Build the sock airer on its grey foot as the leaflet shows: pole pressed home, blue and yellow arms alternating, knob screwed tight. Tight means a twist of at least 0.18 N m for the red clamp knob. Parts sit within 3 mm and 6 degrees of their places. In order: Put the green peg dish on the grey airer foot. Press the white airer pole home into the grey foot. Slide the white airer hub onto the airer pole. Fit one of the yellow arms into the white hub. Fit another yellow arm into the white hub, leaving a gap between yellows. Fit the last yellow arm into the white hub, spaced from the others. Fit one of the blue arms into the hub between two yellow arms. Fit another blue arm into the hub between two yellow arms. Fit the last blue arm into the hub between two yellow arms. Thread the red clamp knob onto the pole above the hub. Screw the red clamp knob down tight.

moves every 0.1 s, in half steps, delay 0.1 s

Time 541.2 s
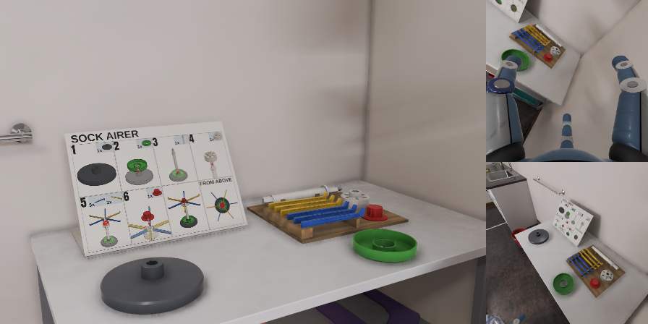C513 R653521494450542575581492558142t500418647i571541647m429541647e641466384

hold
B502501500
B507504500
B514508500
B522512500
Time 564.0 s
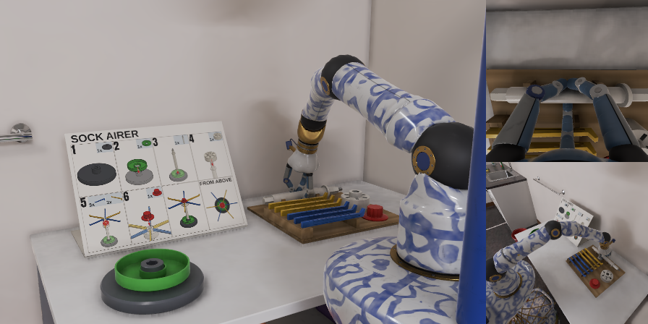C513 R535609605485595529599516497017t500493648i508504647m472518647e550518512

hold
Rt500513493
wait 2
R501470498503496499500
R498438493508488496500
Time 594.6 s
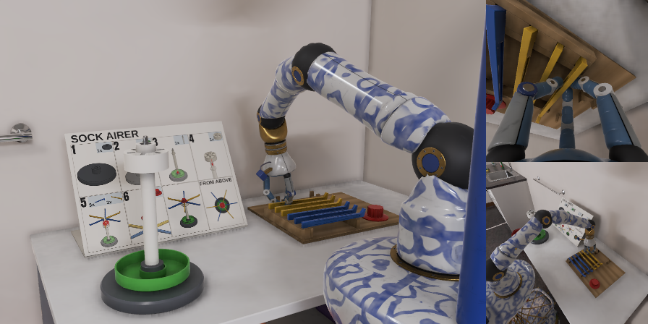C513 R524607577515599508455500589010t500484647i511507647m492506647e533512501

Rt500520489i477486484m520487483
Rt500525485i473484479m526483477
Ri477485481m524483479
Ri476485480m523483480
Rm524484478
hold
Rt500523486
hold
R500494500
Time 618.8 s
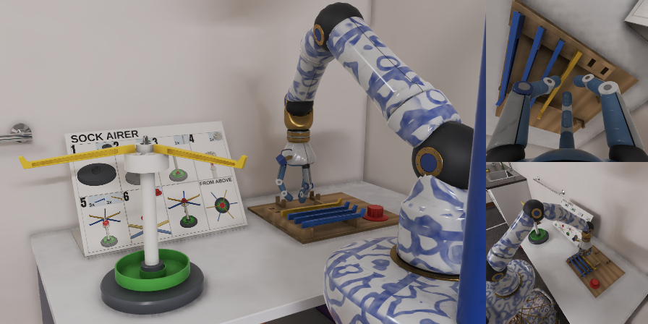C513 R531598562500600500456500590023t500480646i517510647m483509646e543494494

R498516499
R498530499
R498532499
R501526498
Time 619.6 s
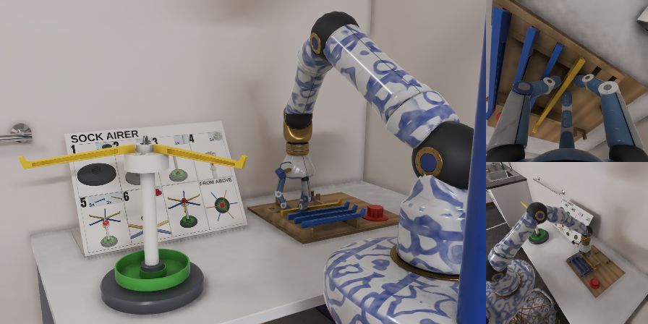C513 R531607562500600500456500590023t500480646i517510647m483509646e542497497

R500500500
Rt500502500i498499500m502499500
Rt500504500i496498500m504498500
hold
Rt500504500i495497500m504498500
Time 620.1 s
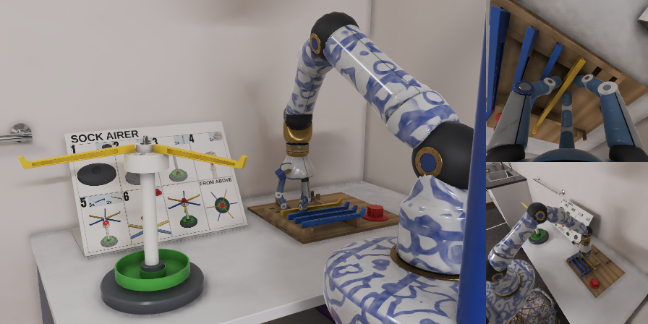C513 R531607562500600500456500590020t500482646i516509647m484509646e542498497

Rt500504500i496497500m504498500
Rt500504500i495497500m504498500
Rt500499500i495497500m504497500
Ri500500499m505497500
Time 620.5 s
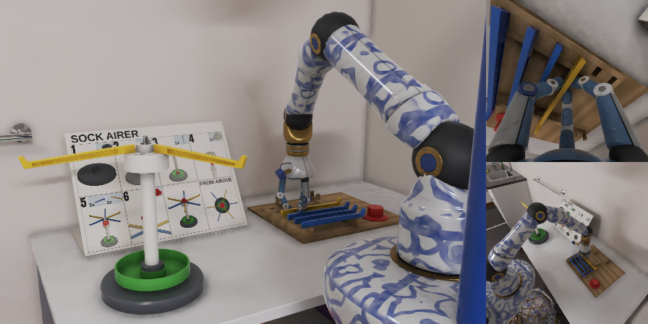C513 R531607562500600500456500590011t500486647i511507647m489507647e542498497

Ri501500499m505496499
Rm505496499
Rt500505498i495497497m506496496
Rt500514493i483490490m516490489
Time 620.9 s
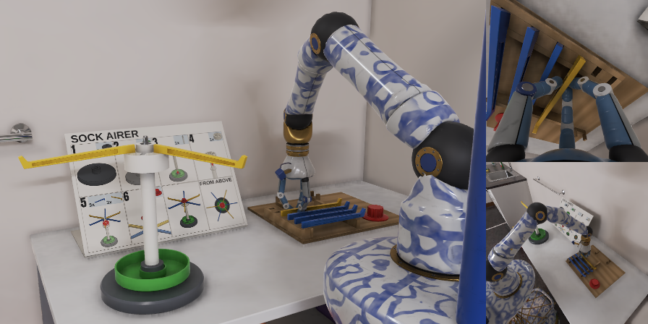C513 R531607562500600500456500590010t500483647i511506646m492505647e542498497

Rt500522488i474485481m524485480
Rt500524486i474484479m525483477
Rm526484477
hold
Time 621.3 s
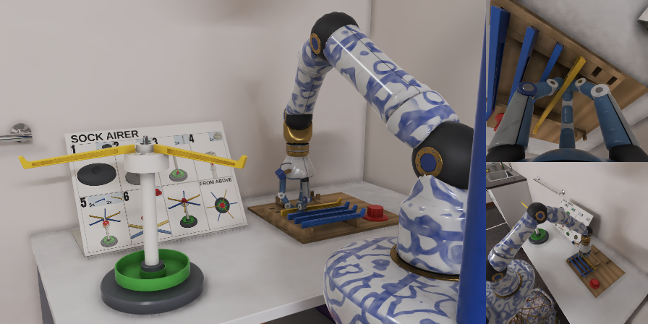C513 R531607562500600500456500590002t500486646i506504644m495504645e542498497

hold
R500488500
R500476500
R500472500
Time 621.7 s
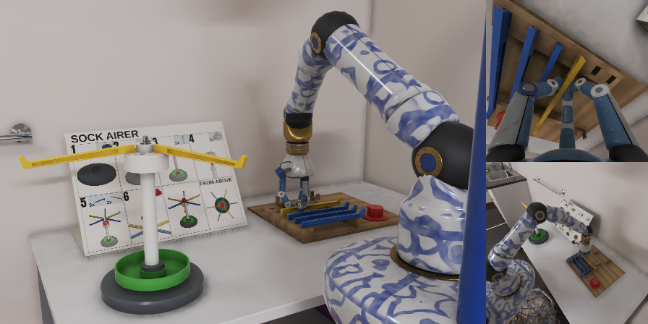C513 R531605562500600500456500590002t500486646i506504644m496504645e542496496

R500472500
R498466499503498503500
R493460496508494507500
R476446490513490513500
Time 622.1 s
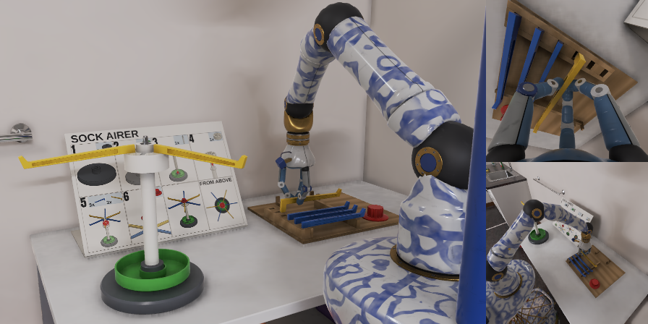C513 R530599562498600502455498589002t500486646i506504644m496504645e543494494

R454434480518486516500
R429430466523482518500
R412432454525478519500
R405434445524476516500
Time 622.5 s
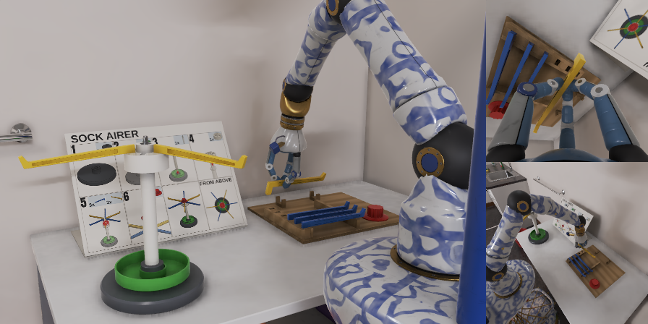C513 R518585557485598516446479581002t500486646i506504644m496504645e547482483

R404436440521474511500
R406438435517474506500
R405438430513474500500
R408440427510474495500
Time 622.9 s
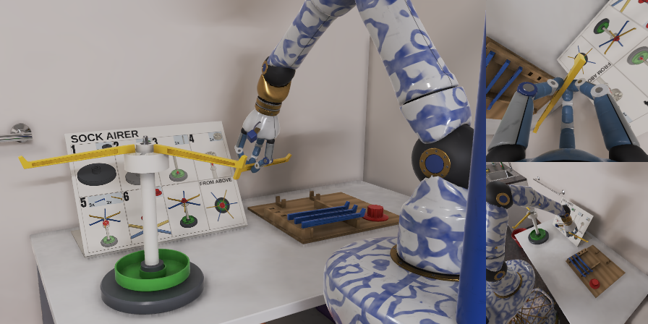C513 R498571543474593526434463565002t500486646i506504644m496504645e549472468

R412440424507472492500
R415438421506472489500
R419438420506472489500
R420438418501470484500
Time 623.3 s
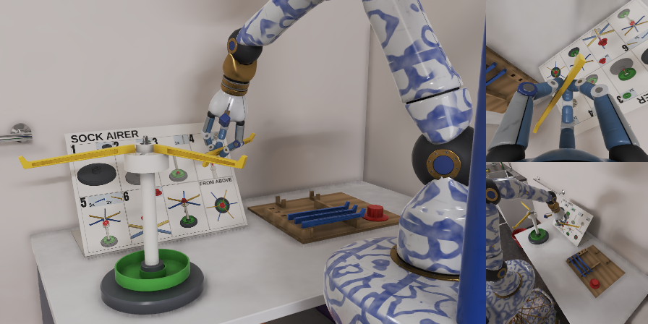C513 R479558526475593527420464548002t500486646i506504644m496504645e548469457

R422440417496468480500
R424440413491468476500
R429438411486466472500e438528496
R432442414481466468500
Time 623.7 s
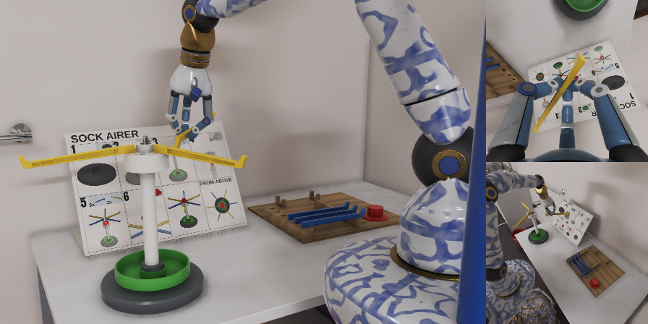C513 R463544507484597519406479528002t500486646i506504644m496504645e543470453

R437450418479468470500
R453466432479474474500
R467484447483480482500
R482502471489488490500
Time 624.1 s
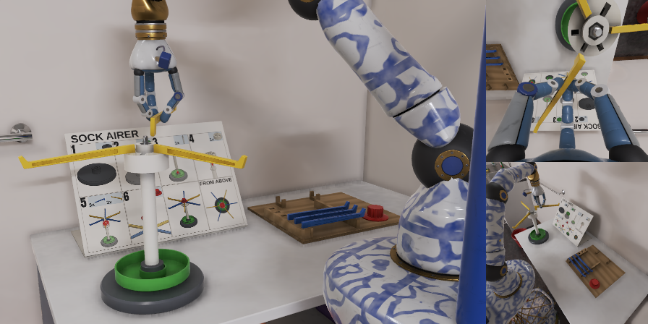C513 R452535490502600504400502508002t500486646i506504644m496504645e527480454

R494516492
R500516500
R500508500
hold
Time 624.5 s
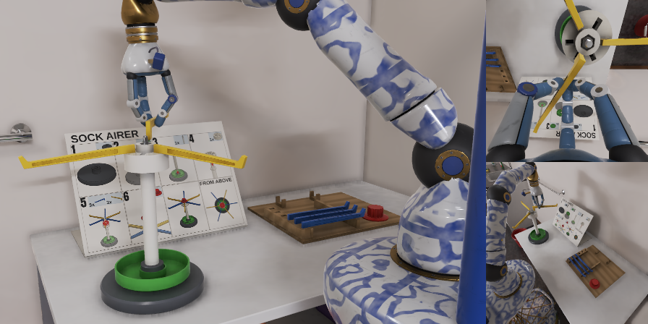C513 R451537488505600501400505504002t500486646i506504644m496504645e522484456

R501502503
hold
hold
hold
R499508504503500497500
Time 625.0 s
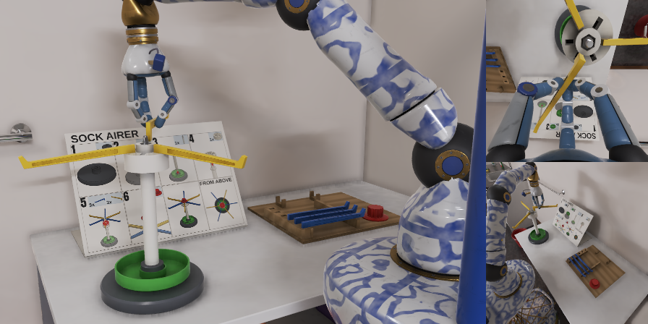C513 R451537488505600501400505504002t500486646i506504644m496504645e522484456

R497516508506498494500
R496516505
R499512502
R502510501
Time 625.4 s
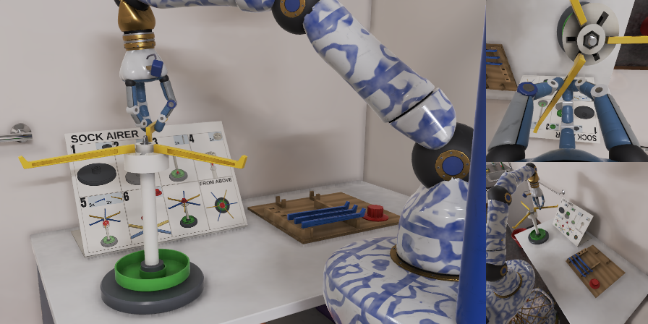C513 R450540489508600503400508504002t500486646i506504644m496504645e521485456

R500510500
R500512500
R500516500
R502518501
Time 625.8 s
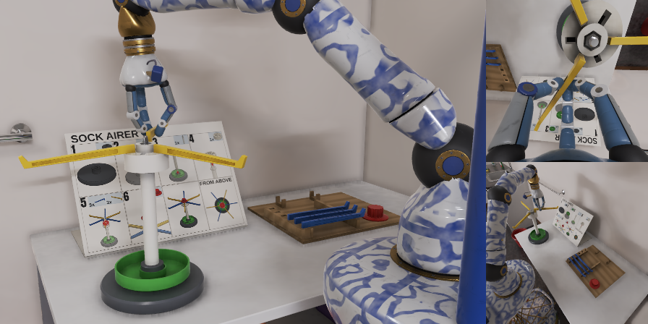C513 R451542489508600504400508504002t500486646i506504644m496504645e521485455

R502518501
R500512500
R500508500
R500506500
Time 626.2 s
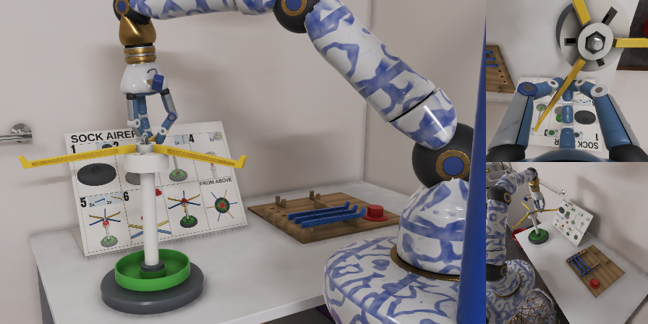C513 R451546489508600504400508504002t500486646i506504644m496504645e521485455

hold
hold
hold
Rt500512494i487492491m514491490
Rt500501500i499500500m501500500
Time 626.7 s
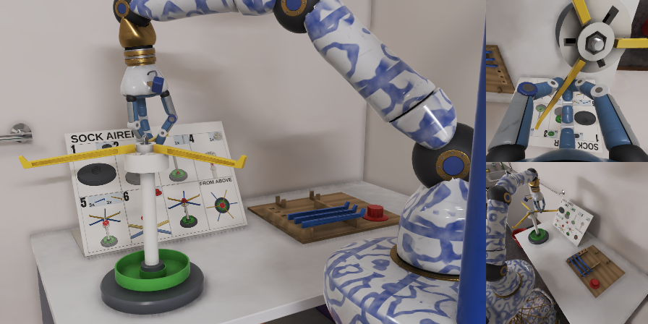C513 R451547489508600503400508504002t500486646i506504644m496504645e521485455

Rt500499500i501500500m499500500
Rt500499500i501501500m499501500
Rt500498499i501500499m499500499
Rt500498499i502501499m498501499
Rt500494500i507503501m491504500
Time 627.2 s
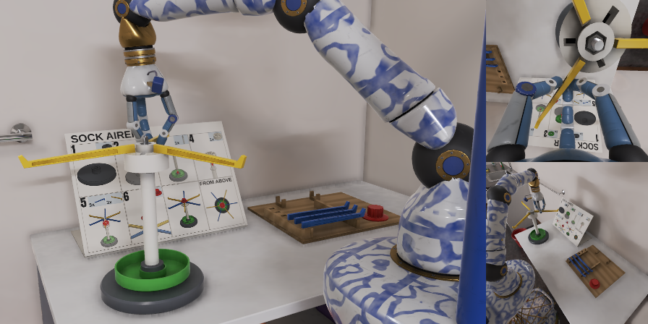C513 R451547489508600504400508504008t500482646i508505644m493505646e521485455

Ri508504502m491504501
Rt500497500m492504501
Rt500501500i504502501m495502501
Rt500503500
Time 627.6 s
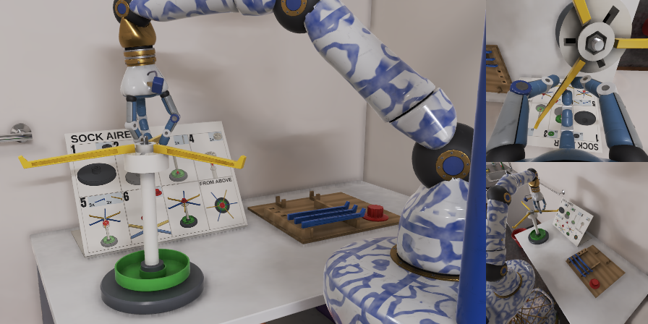C513 R451547489508600504400508504022t500477646i515509646m485509646e521485455

hold
Ri501501500
hold
hold
R508468507503504503500
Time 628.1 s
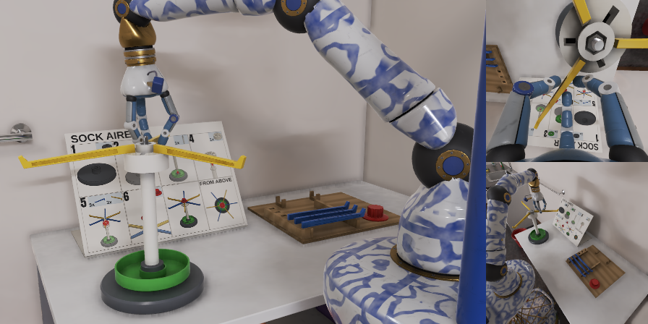C513 R451547489508600504400508504023t500480646i517510646m483510646e521485455

R520442517508510509500
R548448539515518518500
R574474563519526525500
R592496577520530530500
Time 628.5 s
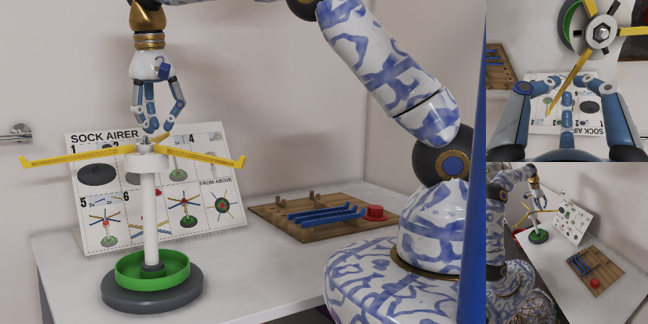C513 R455539493501600509401500511023t500480646i517510646m483510646e528478453

R598510579517530531500
R598522579512530527500
R599528577509530522500
R597534575505530516500
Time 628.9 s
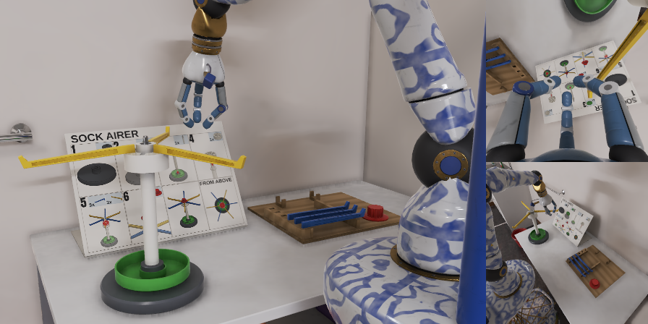C513 R475540511483596523408476532023t500480646i517510646m483510646e550466450

R596540572500530513500
R596546572497528508500
R595550570496528505500
R594554567494528504500
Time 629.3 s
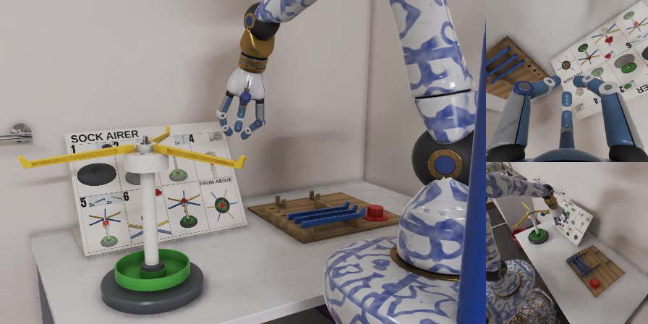C513 R495549528479594528420467551023t500480646i517510646m483510646e558464451

R590560564493528502500
R587568561492528497500
R584574558488528492500
R579582554486528485500
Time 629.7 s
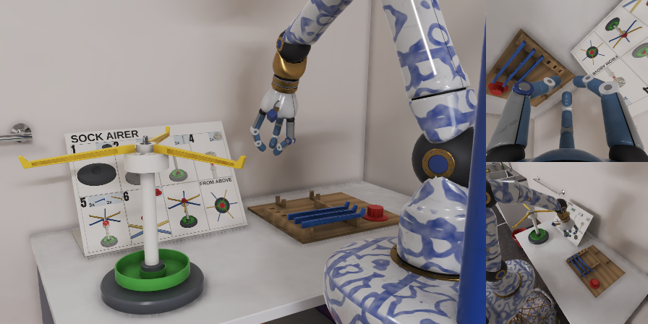C513 R515562542483595527433469568023t500480646i517510646m483510646e556466459

R572588549484528480500e445550570
R559594539483528475500
R543594529483526475500
R526582517487520477500
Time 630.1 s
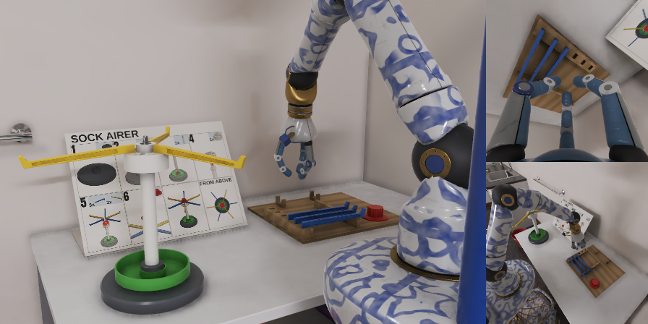C513 R531582552501599516447487583023t500480646i517510646m483510646e545477475

R512566508491514482500
R503544503497508491500
R500528500
R501514498
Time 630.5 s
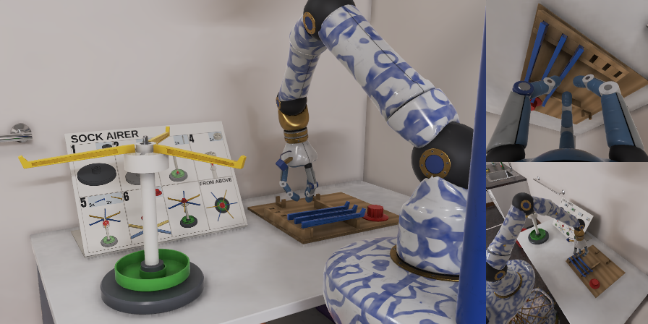C513 R535596555515599508456500590023t500480646i517510646m483510646e537489484

R498506499
hold
R500500500
hold
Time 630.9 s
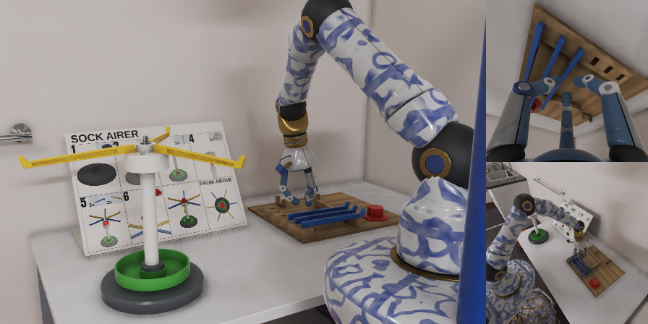C513 R535598555516598508456500590023t500480646i517510646m483510646e536490485

R500500500
hold
hold
R500516500
R500530500
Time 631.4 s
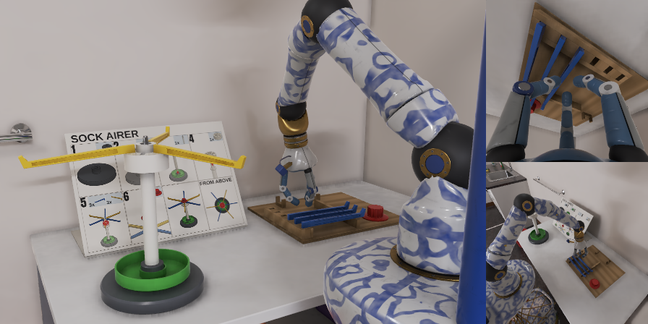C513 R535599555515598508456499590023t500480646i517510646m483510646e536489485

R500532500
R500526500
R500520500
R501518498
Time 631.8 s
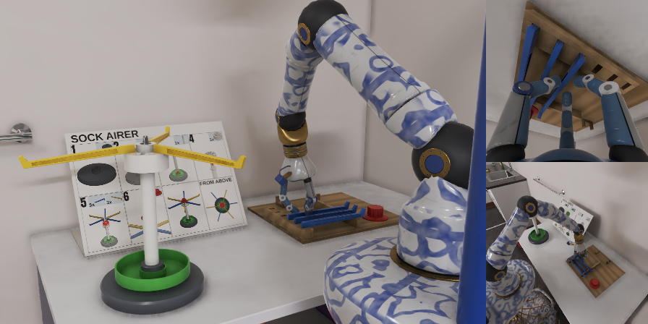C513 R535605555515598508456500590023t500480646i517510646m483510646e535493487

R501512498
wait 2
Rt500502500i499499500m502499500
Rt500504500i497498500m504498500
Rt500504500
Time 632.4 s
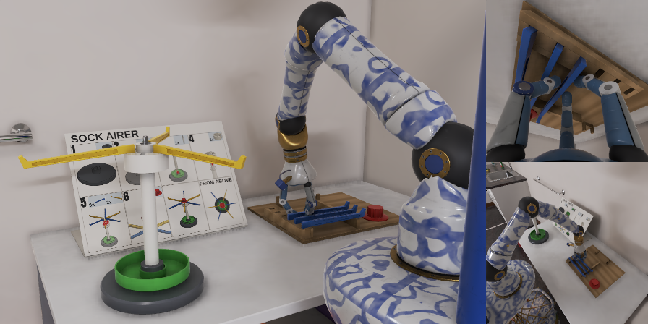C513 R535607555515598508456500590023t500481646i517510646m483510647e534494488

Rt500504500i497498500m504498500
Rt500504500i497498500m504498500
Rt500505500i497498500m504497500
Rt500499500i497498500m505497500
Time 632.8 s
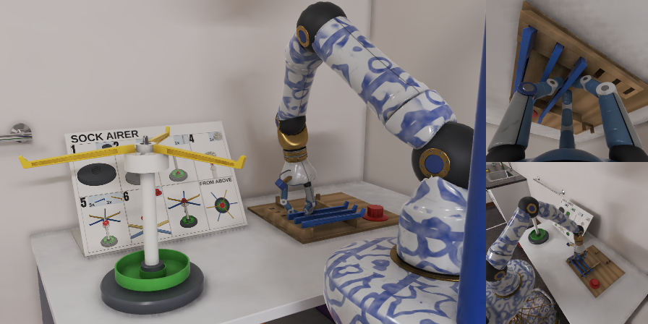C513 R535607555515598508456500590014t500485647i514508646m487508647e534494488

Ri496498500m505496499
Ri501500500m506496499
Rm506496499
Rt500506498i495497498m505496497
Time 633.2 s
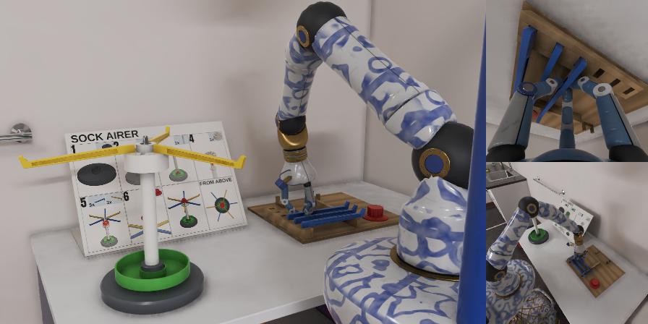C513 R535607555515598508456500590010t500484647i511506647m492506647e534494488

Rt500515493i483490490m515490489
Rt500523487i473485481m523485480
Rt500525485i475485480m525483477
Ri475485479
